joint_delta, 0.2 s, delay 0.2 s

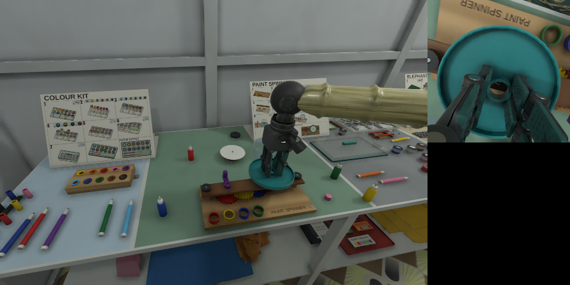R joints 139 65 55 128 -68 -86 59, 544 -300 914, 0 1 -100, 5 100 1, 26. Torso joints 436. Base. Camera 137 -21 1305, 82 -18 -54, -21 -98 0

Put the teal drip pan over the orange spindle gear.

R499504497503496498499474 B500500500
